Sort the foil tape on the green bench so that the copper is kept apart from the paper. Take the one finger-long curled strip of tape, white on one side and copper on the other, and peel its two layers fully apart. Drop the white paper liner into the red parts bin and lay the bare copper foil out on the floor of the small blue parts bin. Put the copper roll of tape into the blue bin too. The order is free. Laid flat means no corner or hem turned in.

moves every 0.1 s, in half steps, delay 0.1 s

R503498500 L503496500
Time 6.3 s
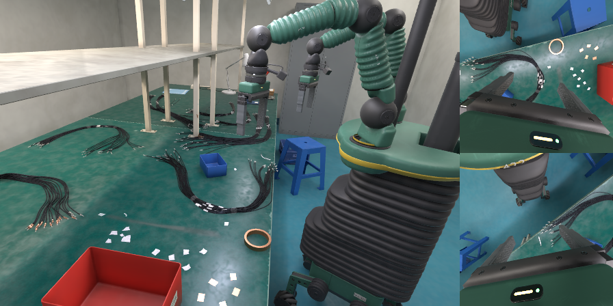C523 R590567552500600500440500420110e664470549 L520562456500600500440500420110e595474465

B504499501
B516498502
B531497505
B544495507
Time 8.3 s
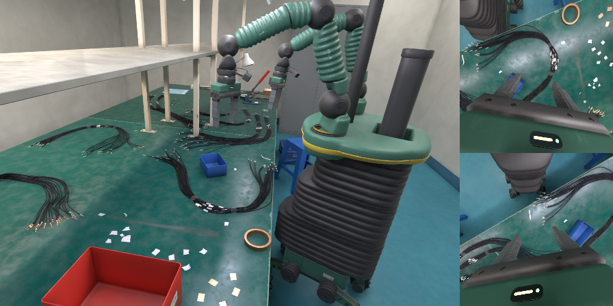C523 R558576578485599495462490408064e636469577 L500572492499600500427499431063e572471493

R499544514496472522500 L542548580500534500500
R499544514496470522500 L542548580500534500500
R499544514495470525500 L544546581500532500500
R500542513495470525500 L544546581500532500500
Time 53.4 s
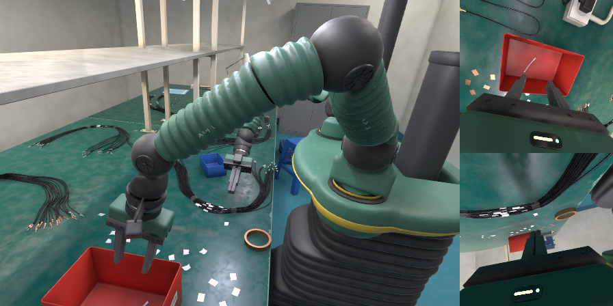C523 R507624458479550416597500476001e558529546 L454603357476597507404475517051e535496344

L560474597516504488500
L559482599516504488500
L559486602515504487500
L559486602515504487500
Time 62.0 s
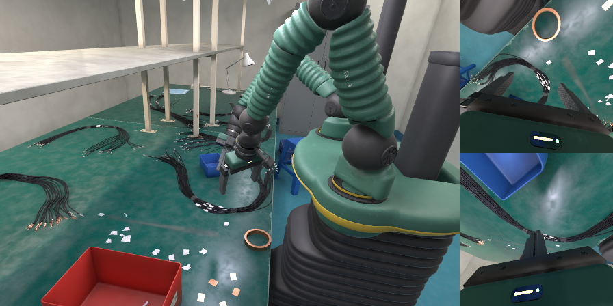C523 R493624503468582452594534496001e562505538 L512605437493594535418514445110e544475380

R472494590534496515500 L514504480493466492500
R471492591536494517500 L514504480493466492500
R472492590534494515500 L516502481493466492500
R471490591534496515500e508498503 L517502480492466494500
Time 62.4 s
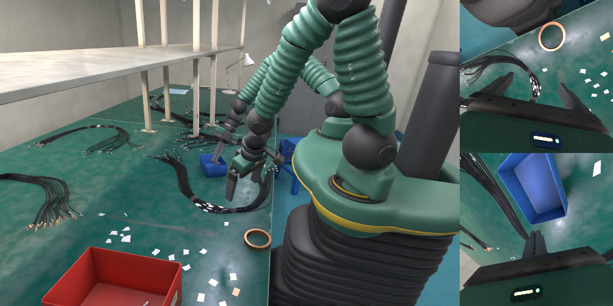C523 R486623523460587471589544510001e563502537 L515606434490595528435515425110e548473386

R472490590534496515500e507500505 L514502480491466492500
R472490590536496517500e504502505 L514504480492466491500
R469490590536496517500e501506504 L513504481492464491500
R477490568529496512500e498506504 L511502485493472492500
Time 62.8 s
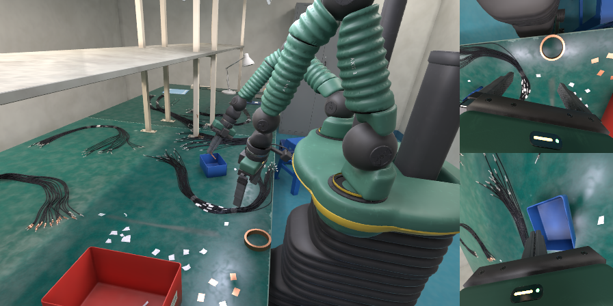C523 R480621542451587492583550525001e564503538 L518607430490598520458514410110e552471393

R489492533e497502500 L506498492
hold
hold
hold
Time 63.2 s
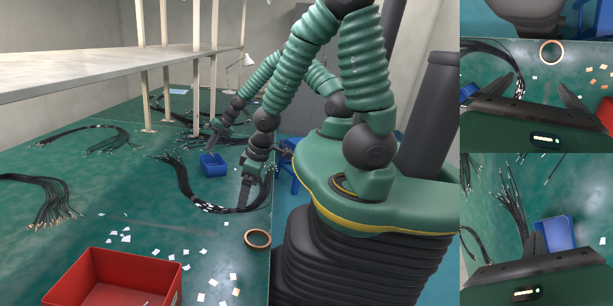C523 R478621547449586497582550529001e564503538 L519607429491598518463513408110e553471394

hold
hold
R507518499
R511538501501498502500
R510552499
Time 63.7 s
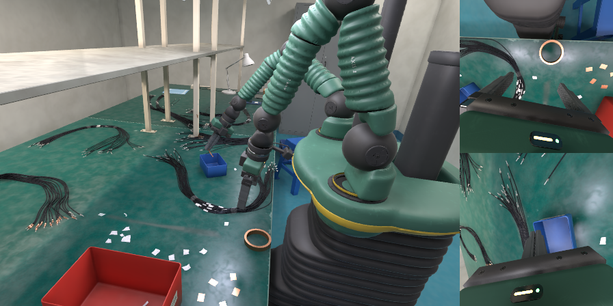C523 R479624547449586497582550529001e564506540 L519607429491598518463513408110e553471394

R504556499
R503556497
R503552497
R502540499500500500500
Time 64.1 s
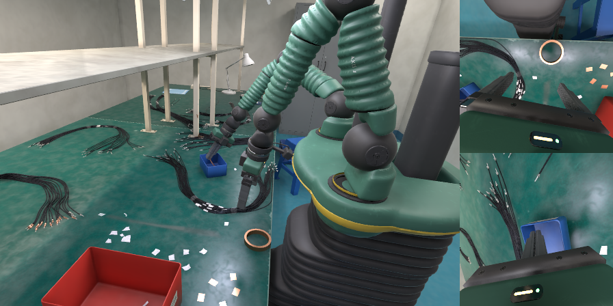C523 R480636547448586496581550530001e561516544 L518607429491598518463513408110e553471394

R502526499
R503510497
R502500499500500500511
hold
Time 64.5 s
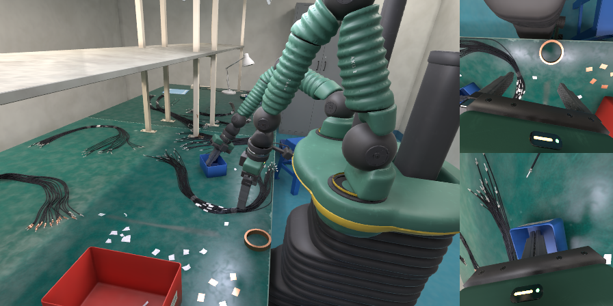C523 R480642547449586496581550530004e560519545 L519607429491598518463513408110e553471394

hold
hold
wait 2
R506476498
R509456498
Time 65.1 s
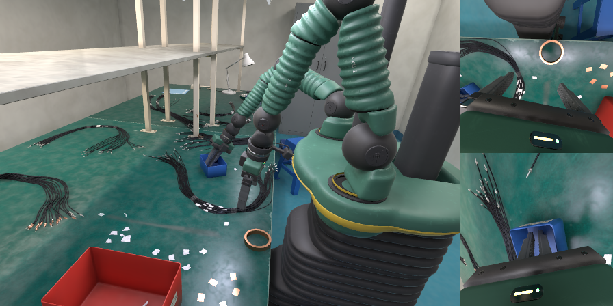C523 R480641547449586496581550529012e561518545 L519607429491598518463513408110e553471394

R511446498
R511444498
R510432499
R508418501500500500538
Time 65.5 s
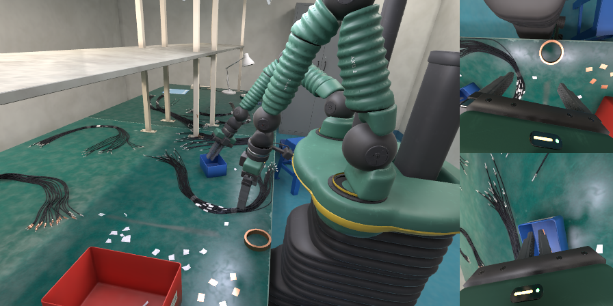C523 R482632547449586496581550529012e564511543 L519607429491598518463513408110e553471394

R520412504
R538412510
R559426520
R575440525
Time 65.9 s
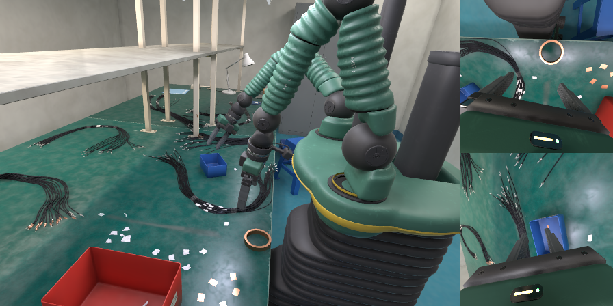C523 R487613549449586497581550529050e577496539 L518608429491598518463513408110e553471394

R583448529
R580454526
R550470515
R518488503
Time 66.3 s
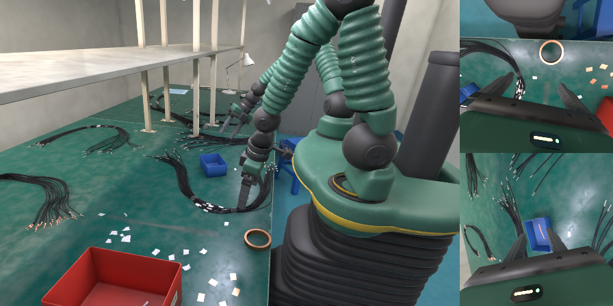C523 R504603555449586497581550529050e593490538 L519607429491598518463513408110e553471394

R502498499
hold
hold
hold
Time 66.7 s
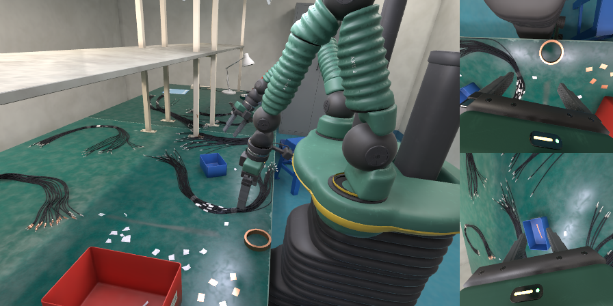C523 R504602555449586496581550529050e593490538 L518608429491598518463513408110e553471394

hold
R503494497
hold
hold
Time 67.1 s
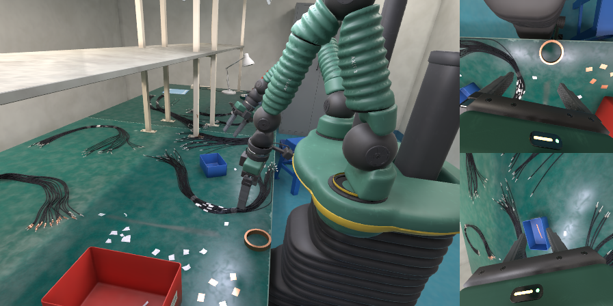C523 R505602555449586496581550529050e594490538 L519607429491598518463513408110e553471394

hold
L508514491498486494500
L513532484494474490500
L514540483494468487500
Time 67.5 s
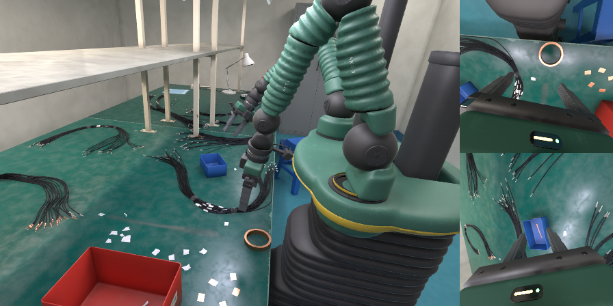C523 R505602555449586496581550529050e593490538 L519610428492598516470513406110e552472395

L516540481494468487500
L517540480495468488500
L517538483495468488500
L517538483494468487500
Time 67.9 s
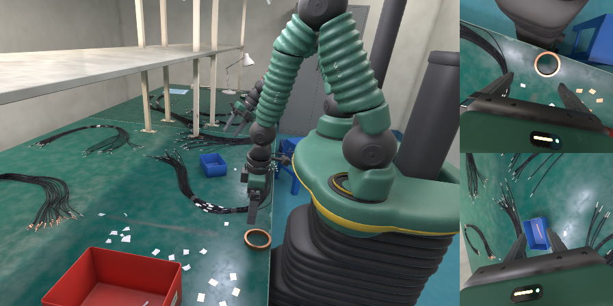C523 R505602555449586496581550529050e593490538 L523620424500599510497510401110e541478402

L517538483492470488500
L517538483492470488500
L517538483494468487500
L517538483494468487500
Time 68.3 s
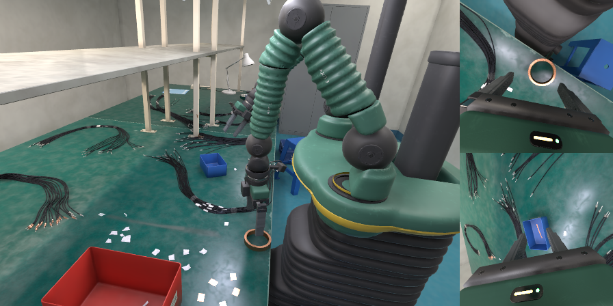C523 R505602555449586496581550529050e594490538 L526629421508600506521504402110e533484406

L517536483495472488500
L509520489498482494500
hold
L503498497
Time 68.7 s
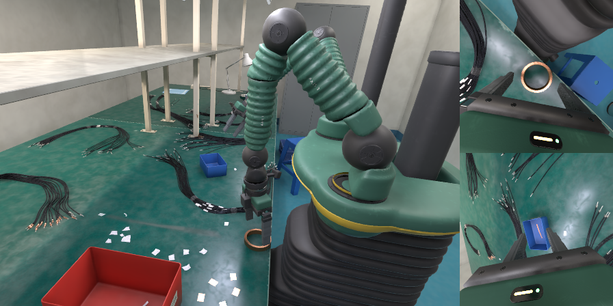C523 R504602555449586496581550529050e594490538 L528634419512599505535500406110e528489407

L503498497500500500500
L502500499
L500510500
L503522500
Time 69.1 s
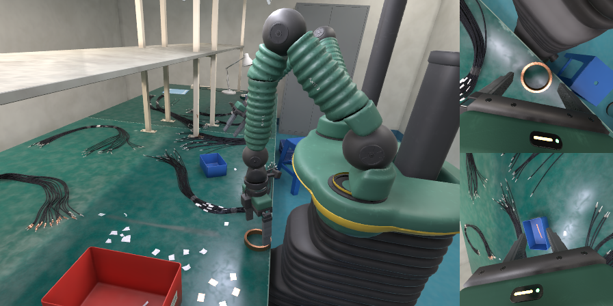C523 R505602555449586496581550529050e594490538 L528635419513599504535500406110e527490408

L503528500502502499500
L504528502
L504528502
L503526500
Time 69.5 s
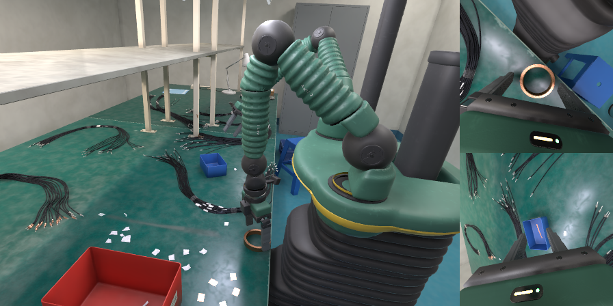C523 R505602555449586496581550529050e594490538 L529642420514599505534500406110e521496408

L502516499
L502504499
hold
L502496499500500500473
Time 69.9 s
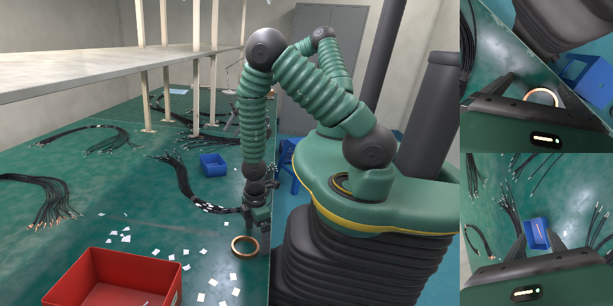C523 R505602555449586496581550529050e594490538 L529644420513599505534500406110e519499409

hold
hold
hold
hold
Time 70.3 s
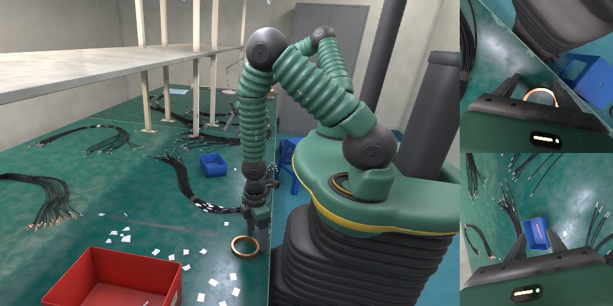C523 R505602555449586496581550529050e594490538 L529644420514599505534500406083e520499409

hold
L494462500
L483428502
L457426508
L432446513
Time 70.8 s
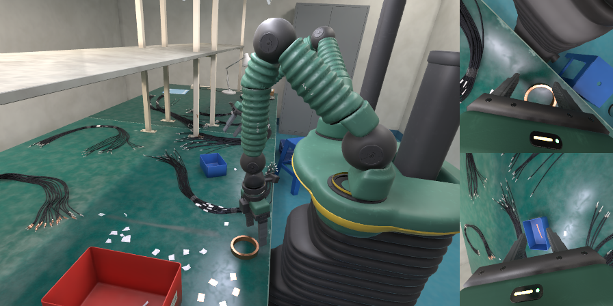C523 R504602555449586496581550529050e594490538 L526635420513599505534500406083e528489408

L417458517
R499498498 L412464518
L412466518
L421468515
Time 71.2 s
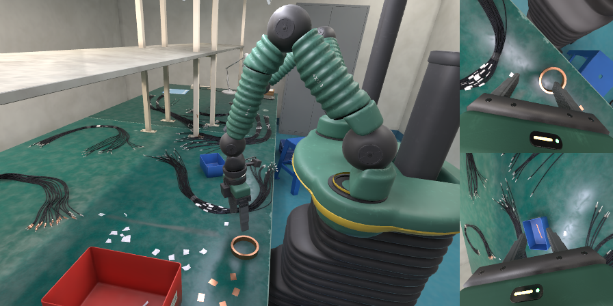C523 R504602555449586496581550529050e594490538 L508626424514599505534500406083e530488409

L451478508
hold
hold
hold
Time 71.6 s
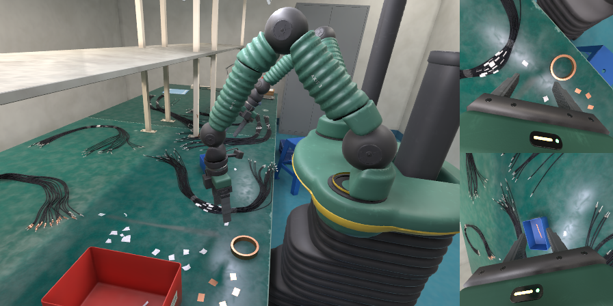C523 R505602555449586496581550529050e594490538 L499623426514599505534500406083e529489409

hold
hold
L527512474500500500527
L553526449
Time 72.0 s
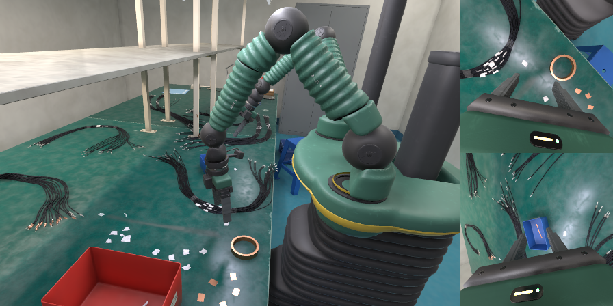C523 R505602555449586496581550529050e594490538 L500623426513599505534500406084e529488409

L566530438
L564530440
L553536451
L541542468
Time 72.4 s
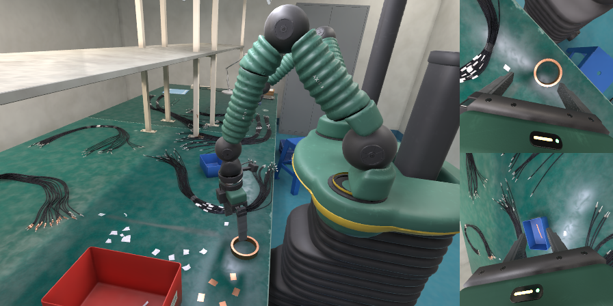C523 R505602555449586496581550529050e594490538 L513630414513599505534500406110e526489403

L524542482
L513540494
L509540498
L507536499
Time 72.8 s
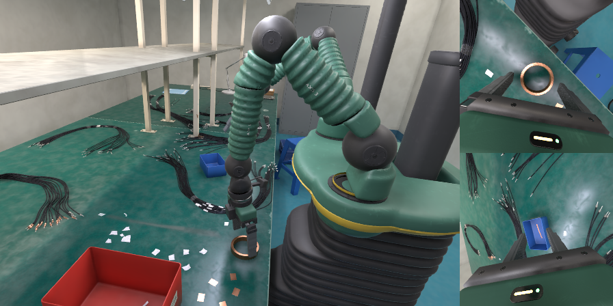C523 R505602555449586496581550529050e594490538 L518639411514599505534500406110e521494401

L504522499
hold
L502498499
hold
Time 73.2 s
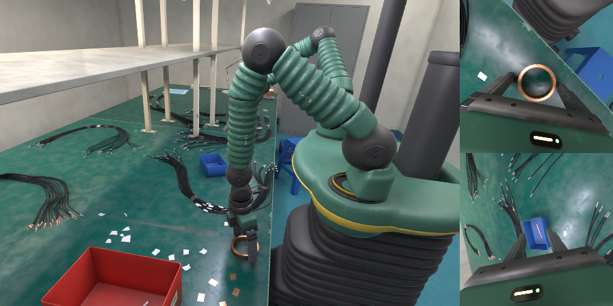C523 R505602555449586496581550529050e594490538 L518644411514599505534500406110e517499402

L502498499500500500473
hold
hold
hold
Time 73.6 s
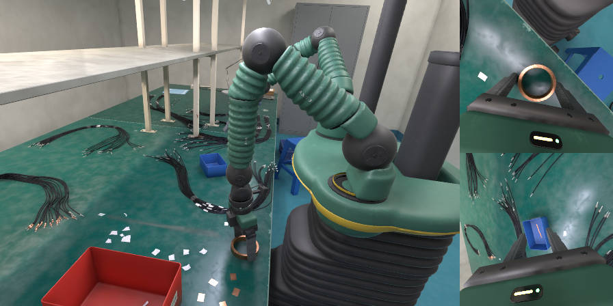C523 R505602555449586496581550529050e594490538 L518644411514599504534499406087e517499402

hold
L502496499501500502496
hold
hold
hold
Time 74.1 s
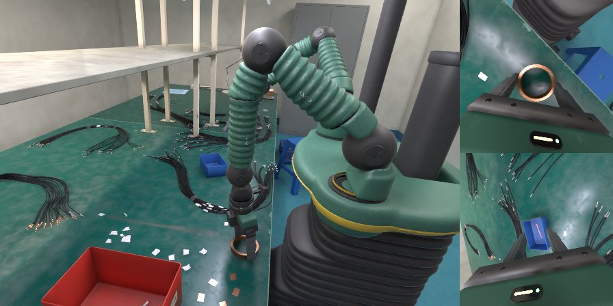C523 R505602555449586496581550529050e594490538 L518644411513599505534500406087e517499401

hold
hold
L494460500
L483426502
L457426508
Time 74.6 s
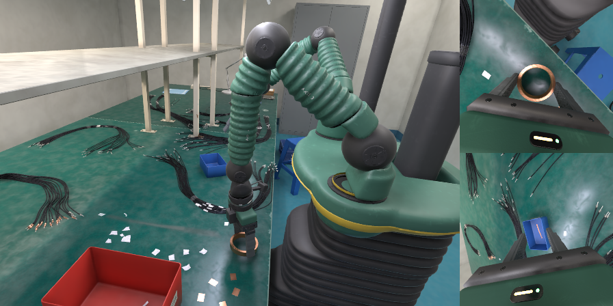C523 R504602555449586496581550529050e594490538 L517639411513599505534500406087e519496401

L432446513
L417458517
L414464516
L414466516
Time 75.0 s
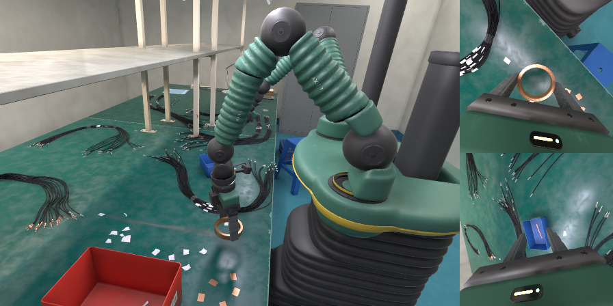C523 R504602555449586496581550529050e594490538 L500627415514599505534500406087e526490404

L421466515500500500500
L451478508
L483490502
hold
